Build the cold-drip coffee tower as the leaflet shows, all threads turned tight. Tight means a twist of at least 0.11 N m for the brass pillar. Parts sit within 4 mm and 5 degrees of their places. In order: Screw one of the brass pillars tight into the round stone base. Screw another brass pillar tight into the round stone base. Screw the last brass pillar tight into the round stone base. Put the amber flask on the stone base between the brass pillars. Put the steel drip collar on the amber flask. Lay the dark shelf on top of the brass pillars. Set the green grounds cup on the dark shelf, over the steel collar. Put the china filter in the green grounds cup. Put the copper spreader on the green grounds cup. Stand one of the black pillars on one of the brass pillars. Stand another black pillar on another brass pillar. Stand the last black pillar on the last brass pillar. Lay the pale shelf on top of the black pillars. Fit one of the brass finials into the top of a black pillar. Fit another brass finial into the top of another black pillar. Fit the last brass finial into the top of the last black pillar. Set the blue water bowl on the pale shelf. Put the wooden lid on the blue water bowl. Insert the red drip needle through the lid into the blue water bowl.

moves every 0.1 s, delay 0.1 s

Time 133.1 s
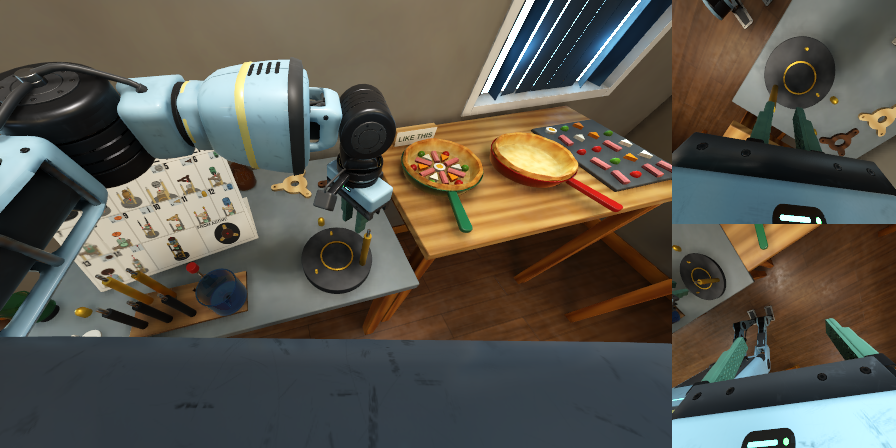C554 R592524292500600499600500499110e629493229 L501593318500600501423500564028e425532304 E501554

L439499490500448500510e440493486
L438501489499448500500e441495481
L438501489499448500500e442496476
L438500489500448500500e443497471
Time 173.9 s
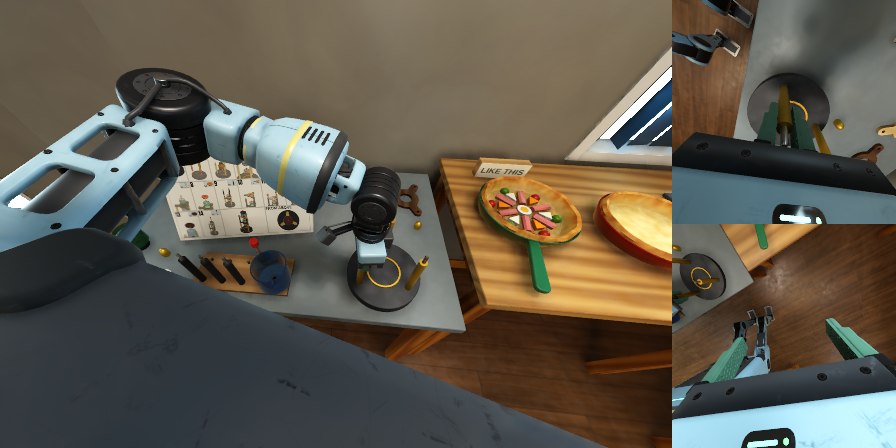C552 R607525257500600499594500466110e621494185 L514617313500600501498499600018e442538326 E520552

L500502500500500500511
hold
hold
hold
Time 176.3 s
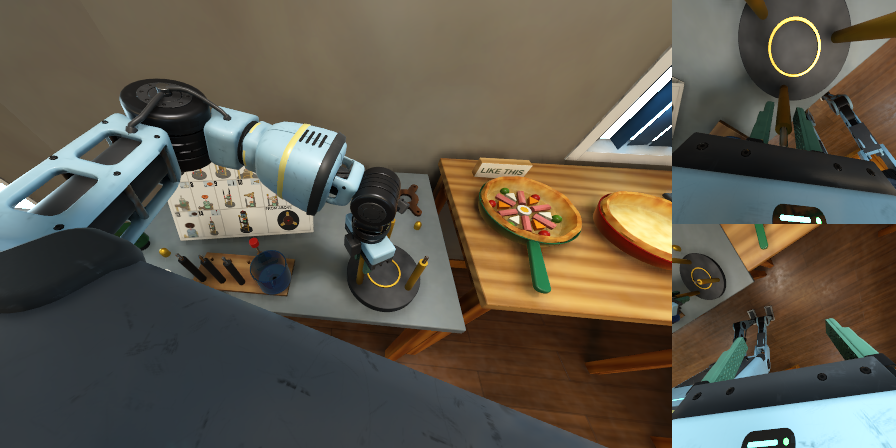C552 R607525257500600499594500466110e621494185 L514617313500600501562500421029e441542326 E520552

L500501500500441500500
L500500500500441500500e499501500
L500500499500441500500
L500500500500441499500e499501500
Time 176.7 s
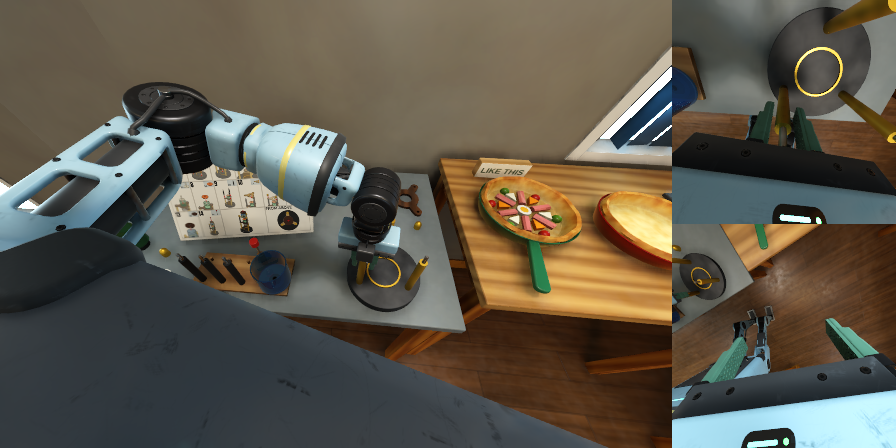C552 R607525257500600499594500466110e621494185 L514617313500600501600500498029e441543326 E520552

L500501500500441499500
L500500500500441500500
L500500500500444500486e500502500
L500500500500463500500
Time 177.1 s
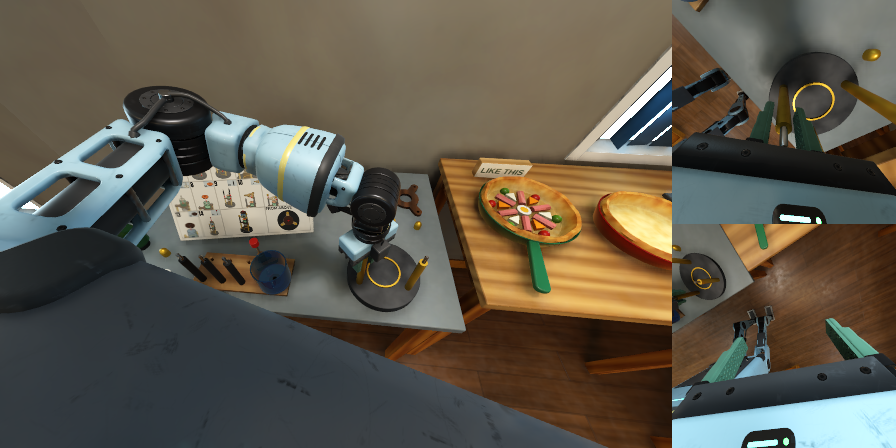C552 R607525257500600499594500466110e621494185 L514617313500600501556499583023e441544326 E520552

L500500500500486500500
hold
L500500500500503500500
L500500500500523500496
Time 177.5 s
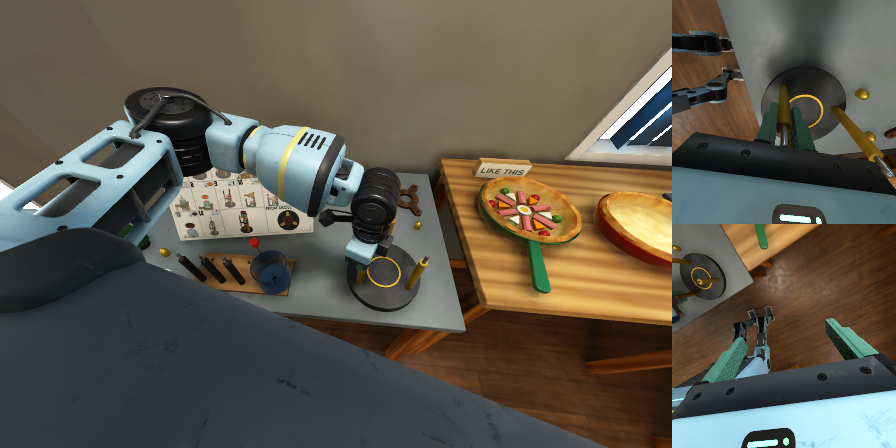C552 R607525257500600499594500466110e621494185 L514617313500600500546499589018e441544326 E520552

L500500500500546500500e501497500
L500500500500557500500
L501500500500558500500
L501500500500558500500e501496500
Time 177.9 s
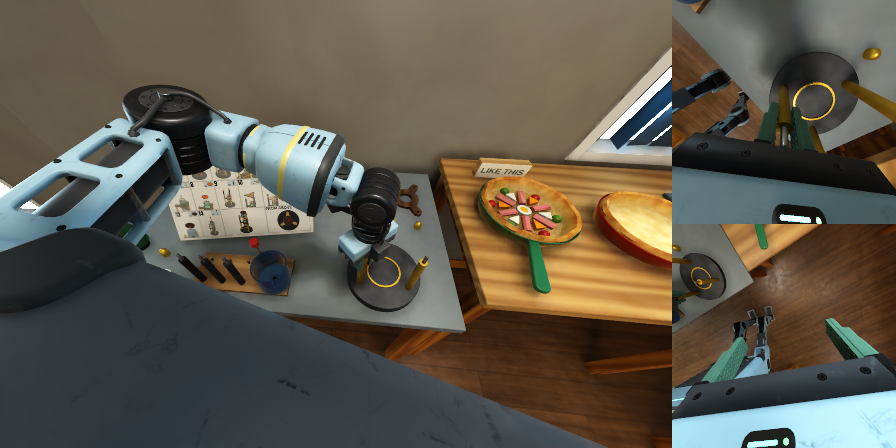C552 R607525257500600499594500466110e621494185 L514617313500600501591499541018e441543326 E520552

L501500500500559500500
L501500500500559500500
L501500500500560500500e501497500
L501500500500559500500
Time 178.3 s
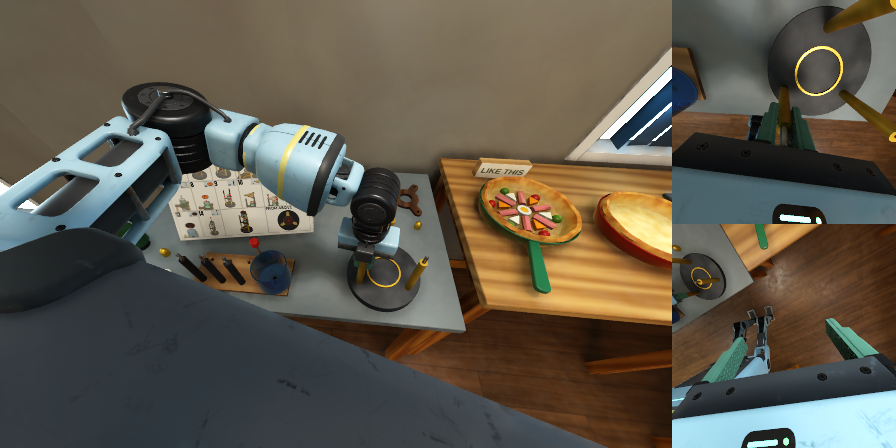C552 R607525257500600499594499466110e621494185 L514617313500600500583500445018e441542326 E520552

L501500500500559500500
L501500500500559500500e501497500
L501500500500559500500
L501500500500559500500e501497500
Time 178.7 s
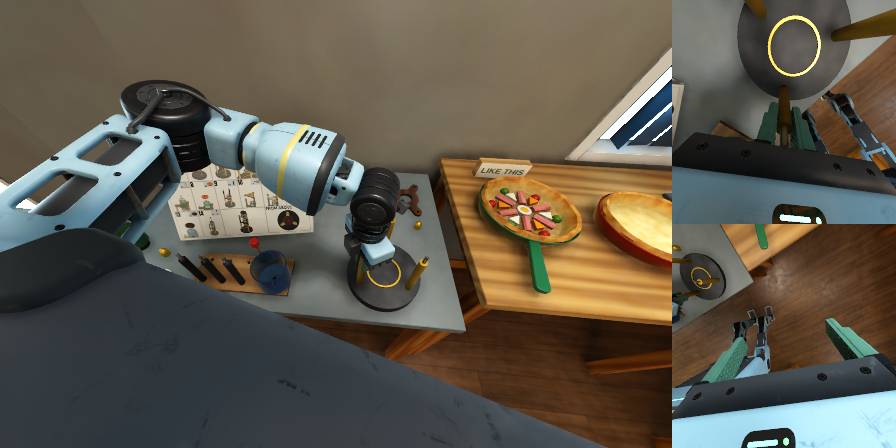C552 R607525257500600499594499466110e621494185 L514617313500600500520500402018e441541326 E520552

L501500500500559500500
L501500500500559500500
L501500500500559500500e503497499
L501500500500559500500
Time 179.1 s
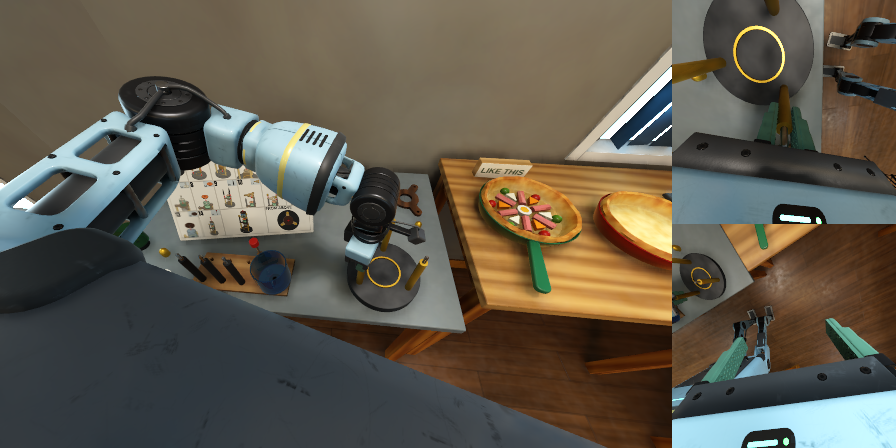C552 R607525257500600499594500466110e621493185 L514617313500600500437500422018e442540326 E520552

L501500500500559500500
L501500500500559500500e501498500
L501500500500559500500
L501500500500559500500
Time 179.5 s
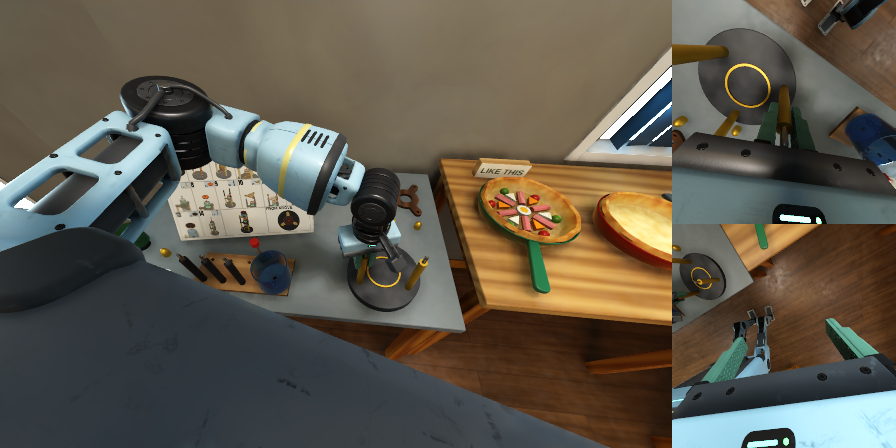C552 R607526257500600499594499466110e621494185 L514618313500600500400500500018e442540326 E520552

L500500500500559500500e501498500
L500500500500559500500
L500500500500559500500
L500500500500559500500e501498500
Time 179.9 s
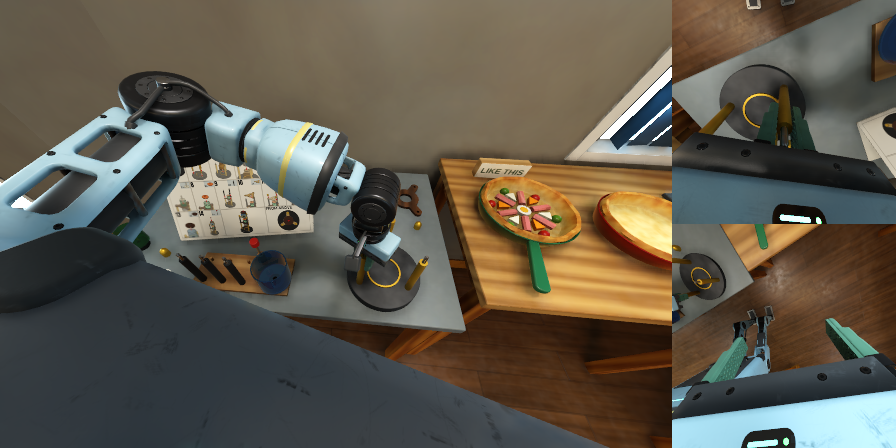C552 R607525257500600499594500466110e621494185 L514618313500600500437500578018e442540326 E520552

L500500500500556500500
L500500500500537500500
L500500500500514500500
hold
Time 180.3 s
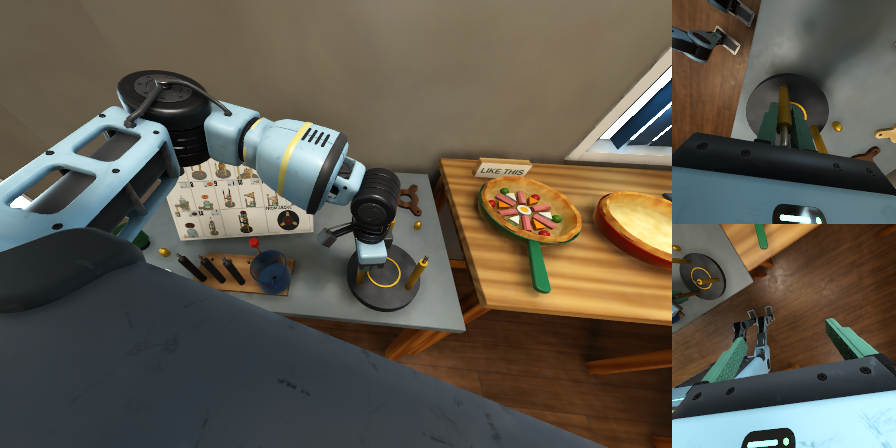C552 R607525257500600499594500466110e621494185 L514618313500600500498500600018e442539326 E520552

hold
L500500500500500500511
hold
hold
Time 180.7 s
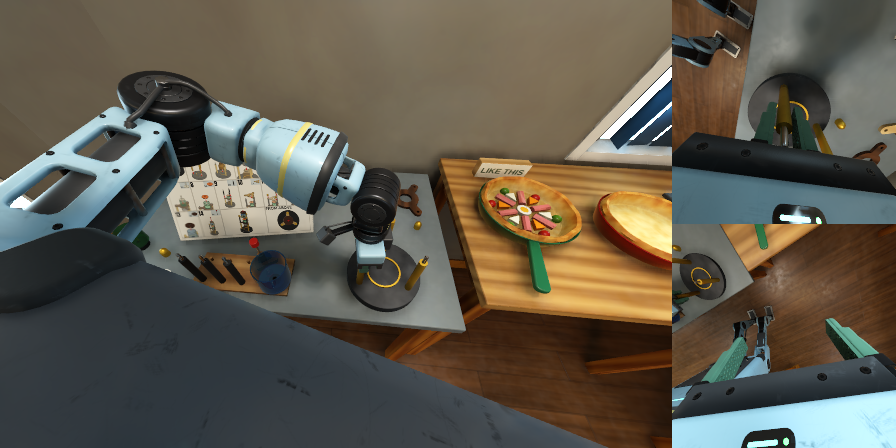C552 R607525257500600499594500466110e621494185 L514618313500600500498500600029e442539326 E520552

hold
L500500500500489500500
L500500500500466500500e501498500
L500500500500448500500
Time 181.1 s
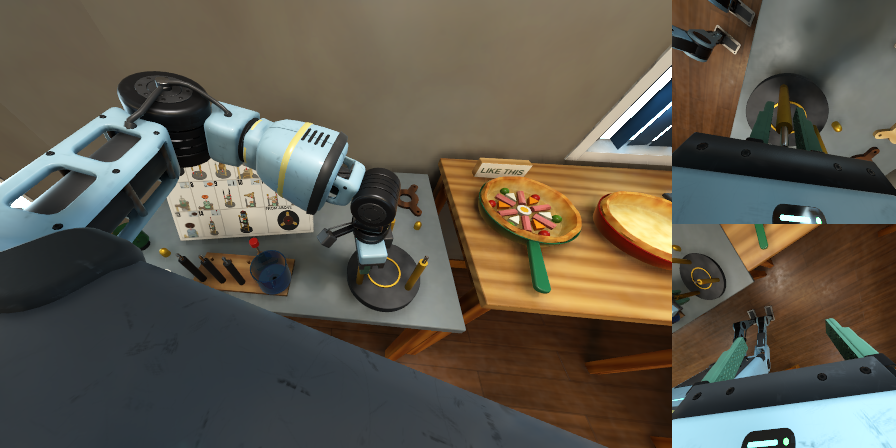C552 R607525257500600499594500466110e621493185 L514617313500600500465500594029e442539326 E520552

L500500500500442500500
L500500500500441500500e500501500
L500500500500441500500
L500500500500441500500
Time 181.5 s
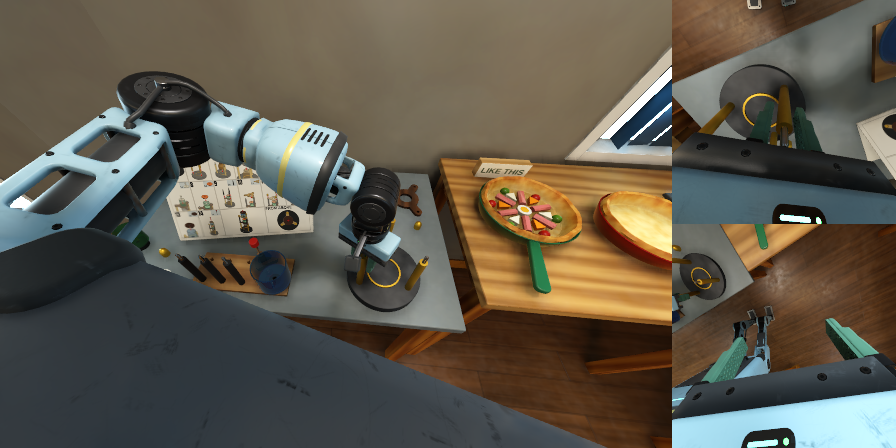C552 R607525257500600499594500466110e621494185 L514617313500600500409500542029e442539326 E520552

L500500500500441500500e500500500
L500500500500442500500
L500500500500441500500
L500501500500441501500e501501500
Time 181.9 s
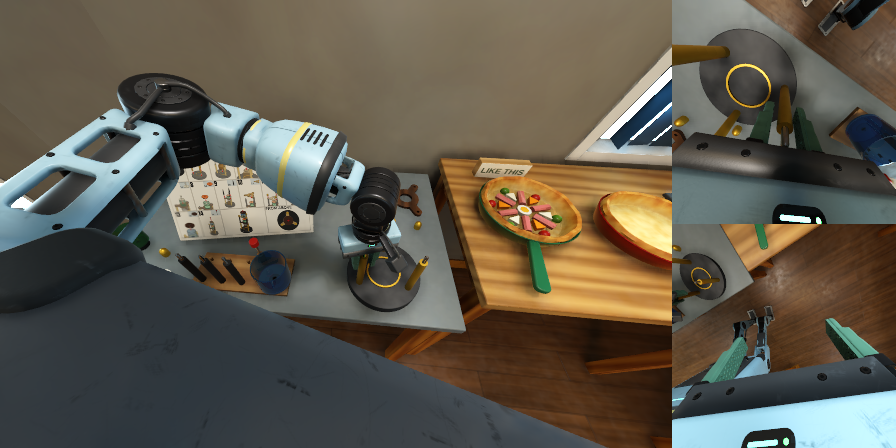C552 R607525257500600499594500466110e621494185 L514618313501600500410500456029e441541326 E520552

L500500500500441500500
L501499500500441500500e500500500
L500500500500440500500
L500500500500442500500e500500500
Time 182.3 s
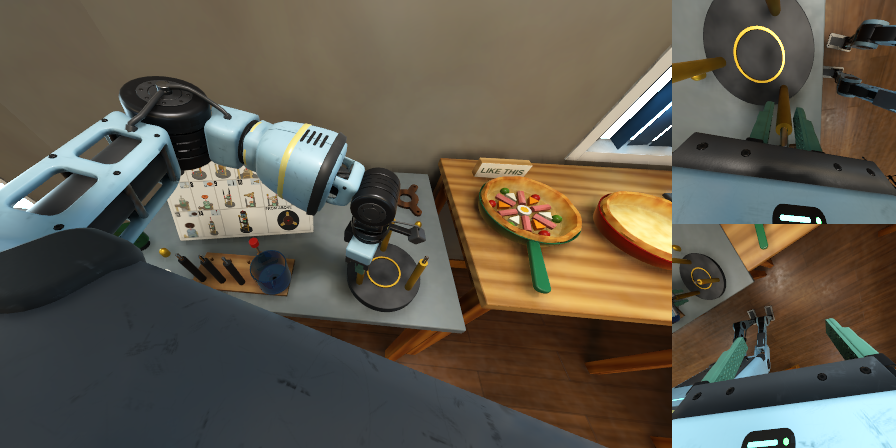C552 R607525257500600499594500466110e621494185 L514618313500600500489500401029e441541326 E520552

L500500500500442500500
L500500500500441500500
L500500500500441500500e499502500
L500500500500441500500
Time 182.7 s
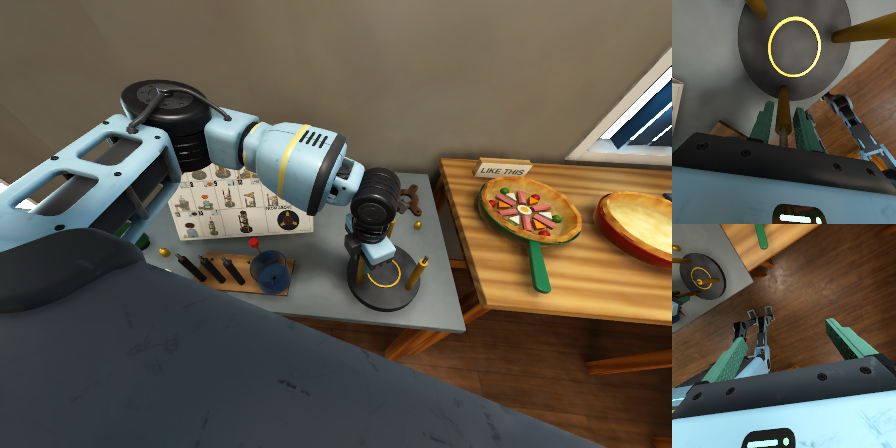C552 R607525257500600499594500466110e621494185 L514617313500600500562500421029e441542326 E520552

L500500500500442500500e500500500
L500501500500441500500
L500500500500441500500
L500500500500441500500e499502500
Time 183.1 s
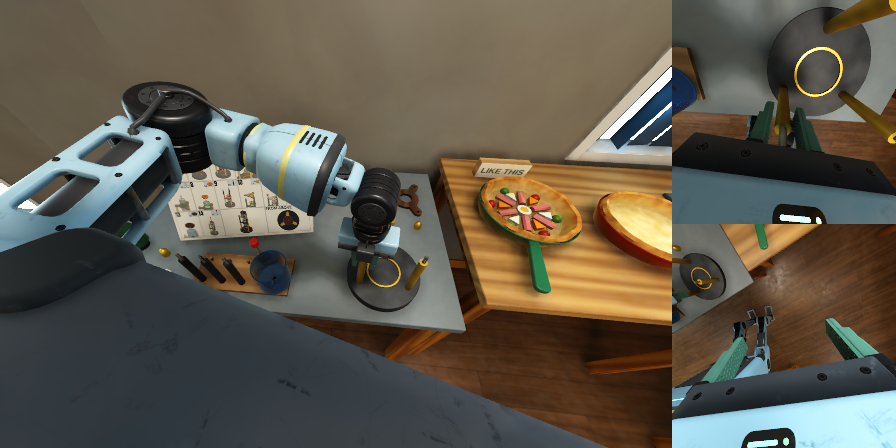C552 R607525257500600499594500466110e621494185 L514618313500600500600500499029e441543326 E520552

L500499500500442500500
L500500500500441500500e500501500
L500501500500441500500
L500500500500453500486
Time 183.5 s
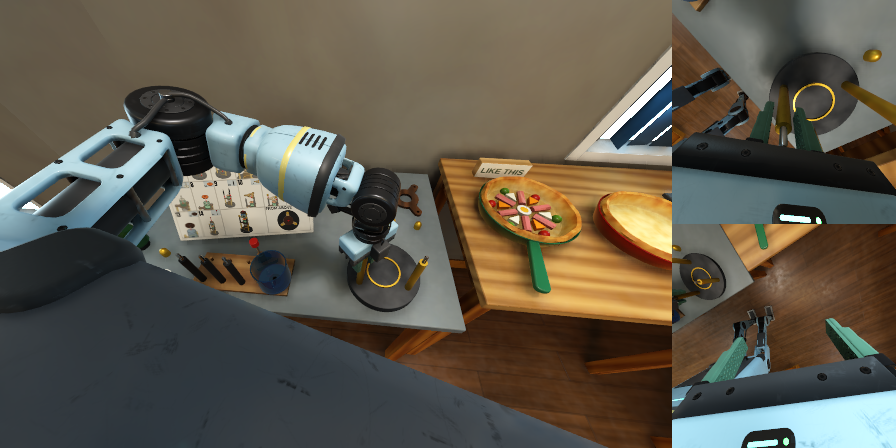C552 R607525257500600499594500466110e621494185 L514618313500600500557500582027e441544326 E520552

L500500500500476500500
L500500500501493500500
hold
L500500500500511500500
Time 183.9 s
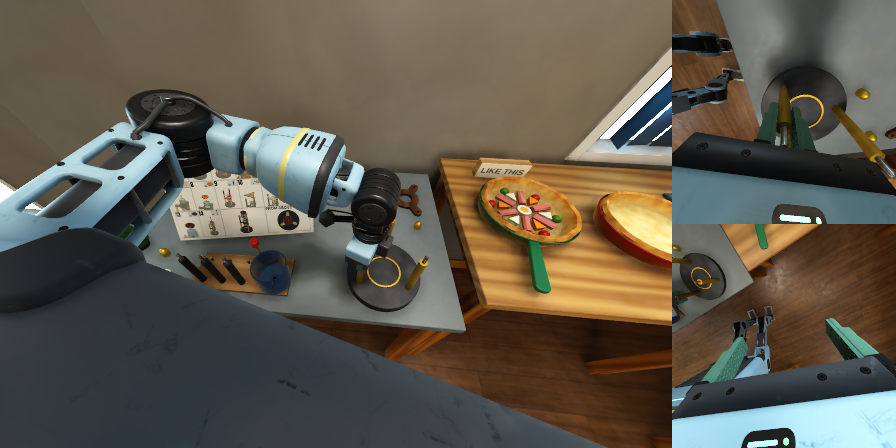C552 R607525257500600499594500466110e621494185 L514618313500600501548500588018e441544326 E520552

L500500500500535500496e501496500
L500500500500553500500
L500500500500558500500e501496500
L500500500500559500500
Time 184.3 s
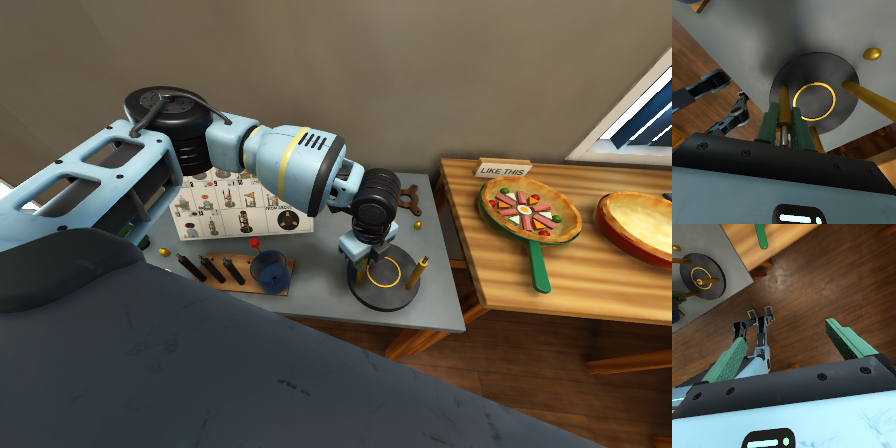C552 R607525257500600499594500466110e621494185 L514618313500600501592500540018e441543326 E520552

L501500500500559500500e501497500
L501500500500558500500
L501500500500558500500e501497500
L501500500500559500500
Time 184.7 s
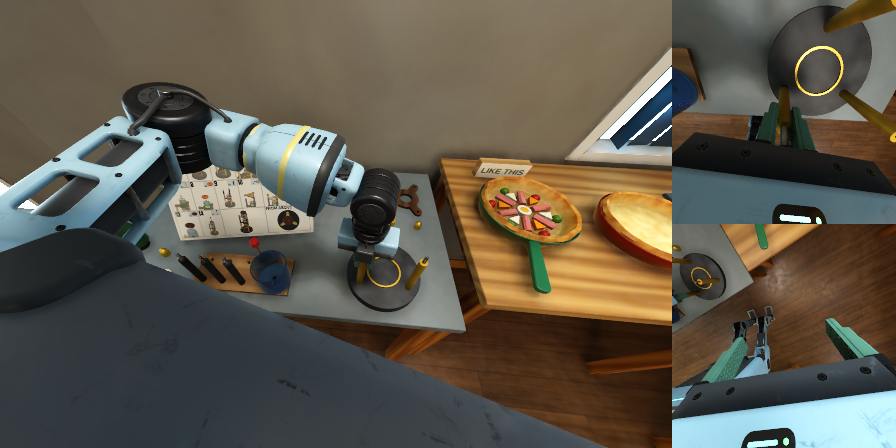C552 R607525257500600499594499466110e621494185 L514618313500600501589500455018e441542326 E520552

L501500500500559500500e500497500
L501500500500559500500
L501500500500560500500e501497500
L501500500500559500500
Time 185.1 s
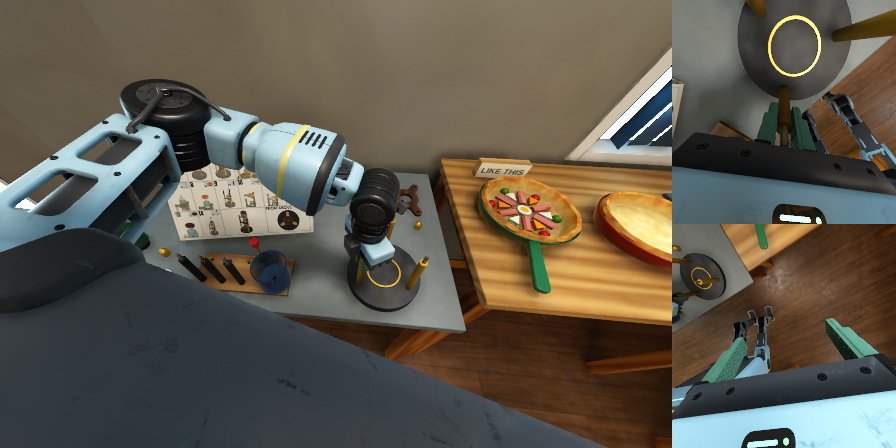C552 R607525257500600499594499466110e621493185 L514618313501600500510500400018e441541326 E520552

L501500500500559500500
L501500500500559500500e503497499
L501500500500559500500
L501500500500559500500
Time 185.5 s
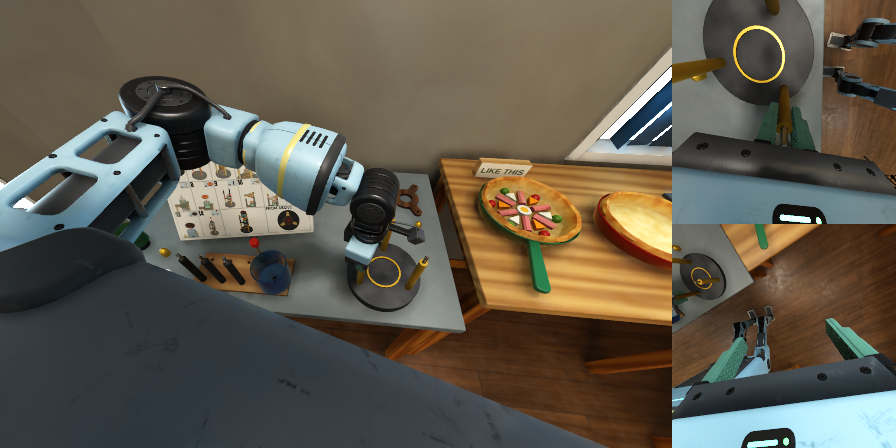C552 R607525257500600499594499466110e621494185 L514618314500600500429500430018e442541326 E520552

L501500500500559500500e502498500
L501500499500559500500
L501500499500559500500
L501500499500559500500e502498500
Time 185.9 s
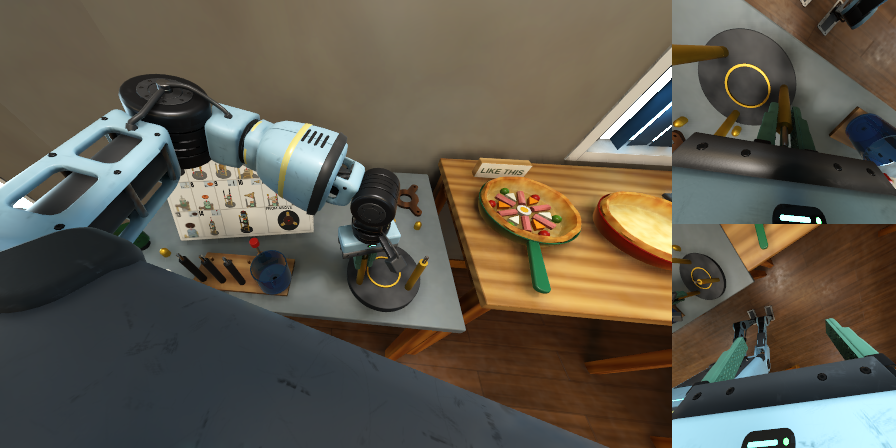C552 R607525257500600499594500466110e621494185 L514618313500600500400500500018e442540326 E520552

L501500499500559500500
L500500500500559500500
L500500500500559500500e500498500
L500500500500559500500
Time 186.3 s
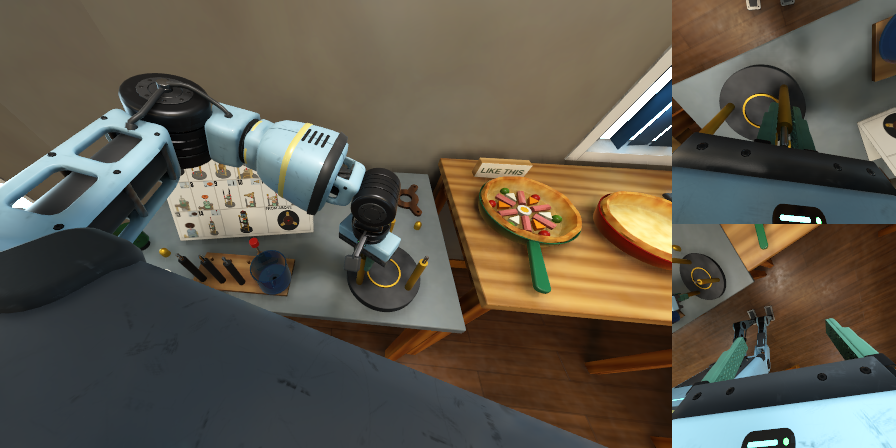C552 R607525257500600499594500466110e621494185 L514618313500600500446500584018e442539326 E520552

L500500500500558500500e500497500
L500500500500548500500
L500500500500525500500
hold
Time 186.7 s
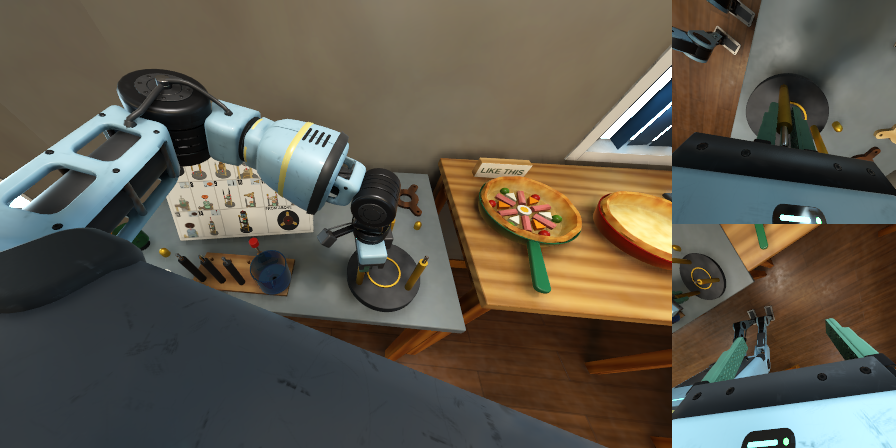C552 R607525257500600499594500466110e621494185 L514618313500600500498500600018e442539326 E520552

hold
L500500500500500500511
hold
hold
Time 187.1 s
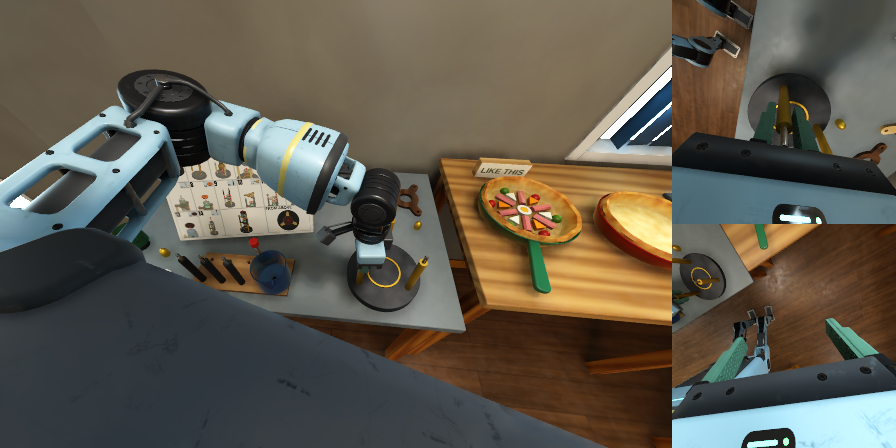C552 R607525257500600499594500466110e621494185 L514618313500600500498500600029e442539326 E520552

hold
L500500500500497500500
L500500500500478500500
L500500500500455500500e500500500
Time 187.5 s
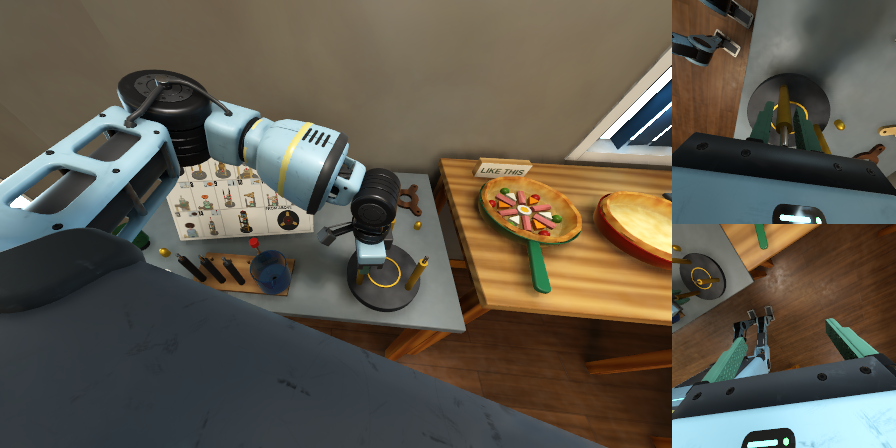C552 R607525257500600499594500466110e621494185 L514618313500600500475500597029e442539326 E520552

L500500500500444500500
L500500500500442500500
L500501500500442500500e500500500
L500500500500442500500
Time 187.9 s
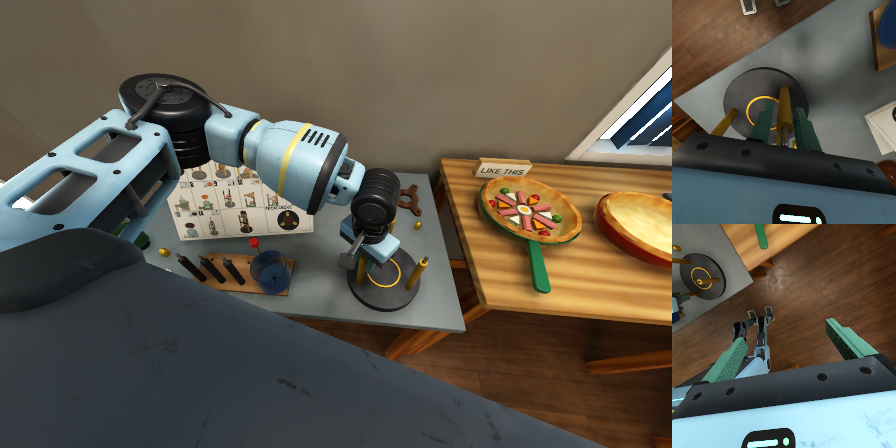C552 R607525257500600499594500466110e621494185 L514618313500600500410500544029e442540326 E520552

L500500500500442500500
L500500500500441500500e500501500
L500500500500442501500
L500500500500442501500
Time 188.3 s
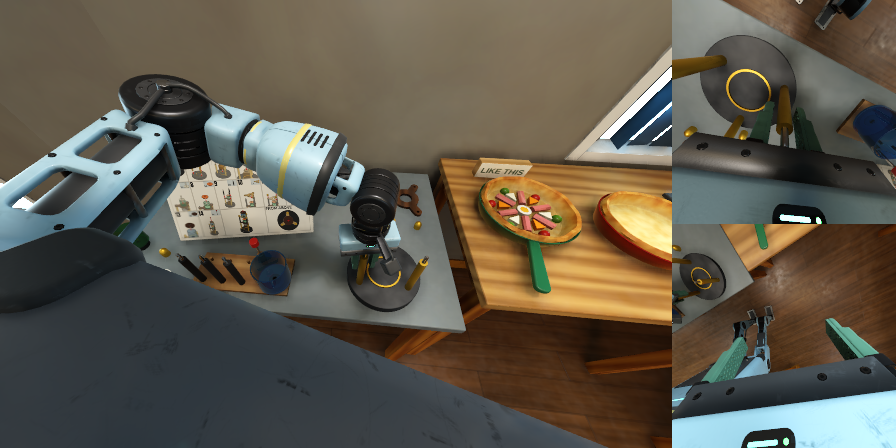C552 R607525257500600499594500466110e621494185 L514618313500600500405500468029e442540326 E520552

L500500500500441500500e500500500
L500500500500444500486
L500500500500464500500
L500500500500487500500
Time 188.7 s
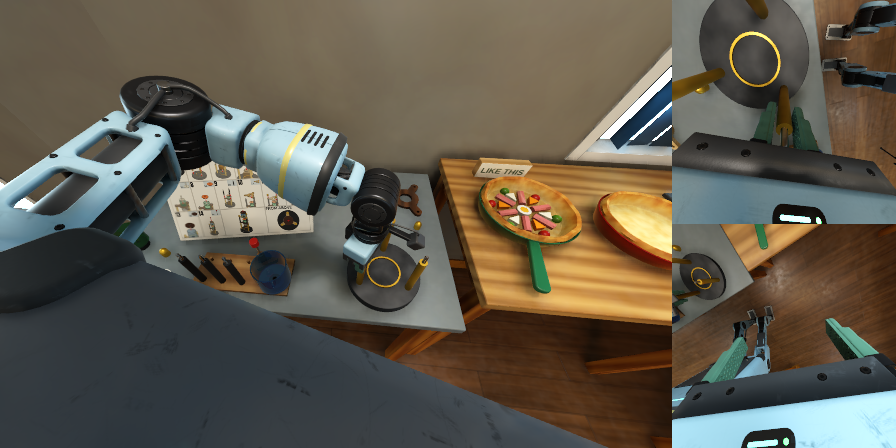C552 R607525257500600499594500466110e621494185 L514618313500600500453500412018e442541326 E520552

hold
L500500500500503500500
L500500500500522500496
L500500500500545500500e501497500
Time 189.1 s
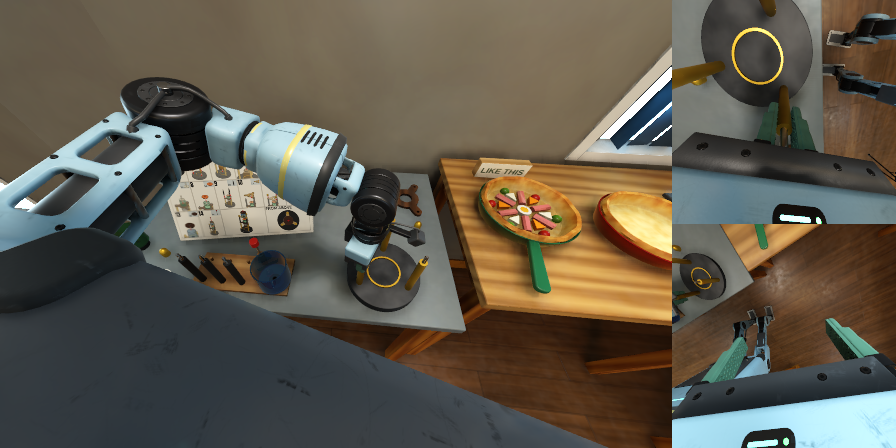C552 R607525257500600499594500466110e621494185 L514618313500600500434500424018e441541326 E520552

L500500500500556500500
L500500500500558500500
L500500501500558500500e500497500
L500500501500558500500
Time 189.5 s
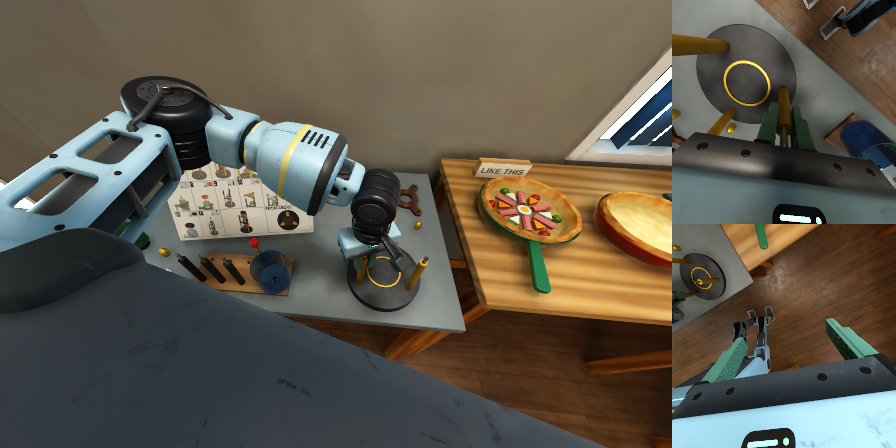C552 R607525257500600499594500466110e621494185 L514618313500600500400500491018e442540326 E520552

L501500501500558500500
L501500501500558500500e500497500
L501500501500558500500
L501500500500559500500
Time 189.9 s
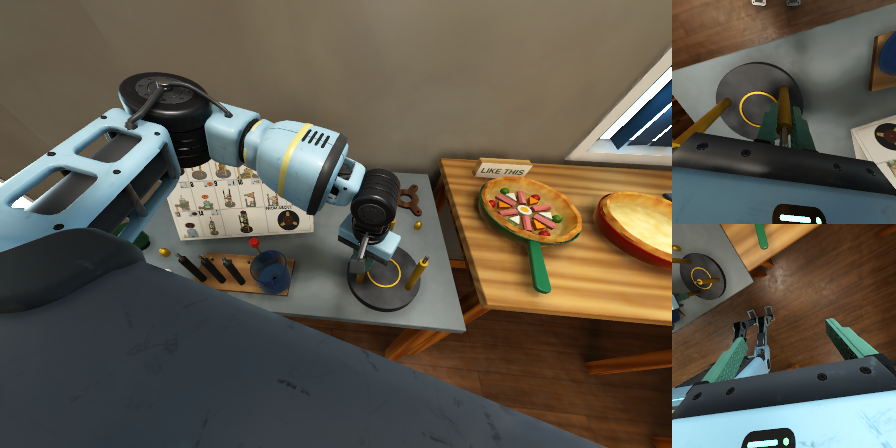C552 R607525257500600499594500466110e621494185 L514618313500600500437500578018e442539326 E520552

L500500500500560500500e500497500
L500500500500556500500
L500500500500537500500
L500500500500514500510
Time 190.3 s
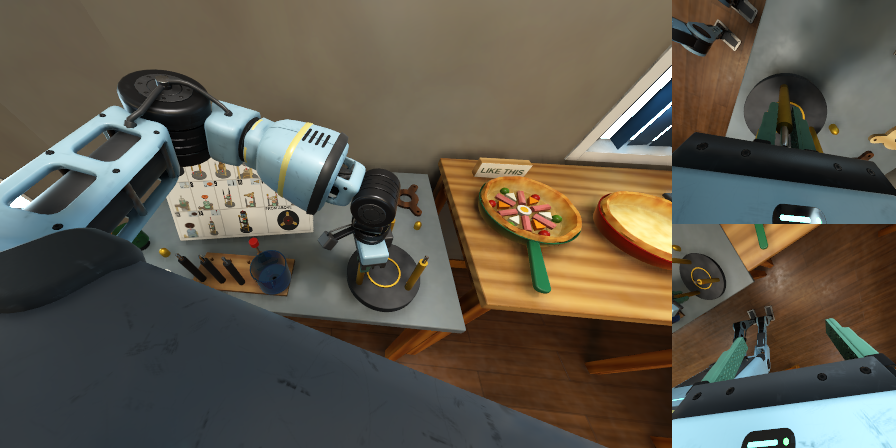C552 R607525257500600499594500466110e621494185 L514618313500600500497500600018e442539326 E520552

hold
hold
hold
hold
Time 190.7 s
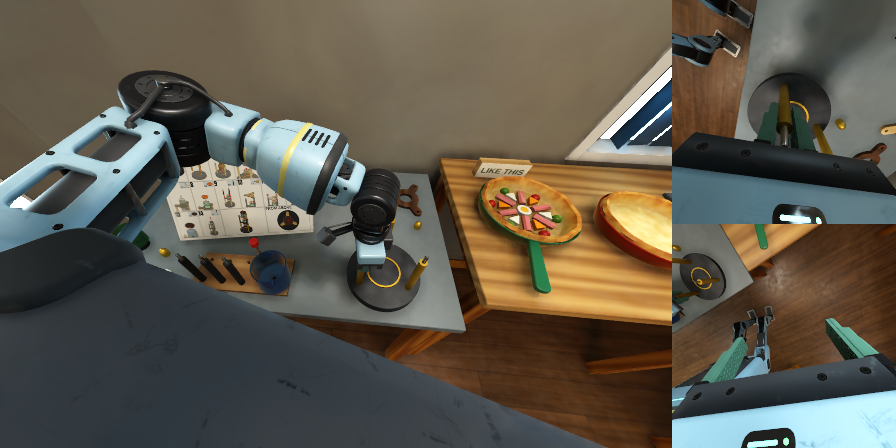C552 R607525257500600499594500466110e621494185 L514618313500600500498500600028e442539326 E520552

hold
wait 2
L500488500
L500474500
L500464500e496478498
